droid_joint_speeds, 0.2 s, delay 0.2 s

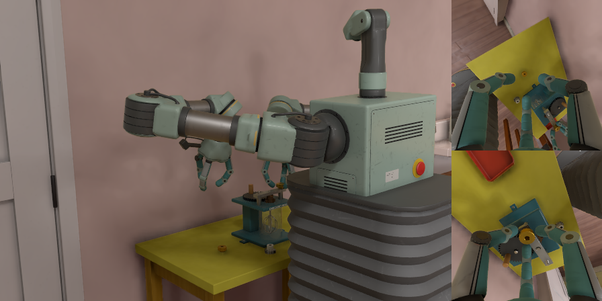R joints 83 32 -80 107 -135 120 94, 474 -129 181, 0 0 -100, -48 88 0, 35, tips 0 -26 146, 22 13 146, -22 12 146. L joints 104 46 -97 134 -135 99 60, 454 179 248, 40 -3 -92, 92 4 40, 45, tips 0 31 146, 26 -15 147, -27 -16 147. Torso joints 398. Base. Camera -829 1146 661, 76 -62 -20, -63 -77 -3

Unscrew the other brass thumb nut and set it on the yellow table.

[-0.22, -0.05, 0.32, 0.00, -0.40, 0.41, 1.75, 0.76, 0.000, 0.000, 0.000, 0.000, 0.000, 0.000, 0.000, 0.000, 0.000, 0.00, 0.00, 0.00, 0.00, 0.00, 0.00, 0.00, 0.68, 0.000, 0.000, 0.000, 0.000, 0.000, 0.000, 0.000, 0.000, 0.000, 0.000, 0.000, 0.000, 0.00]
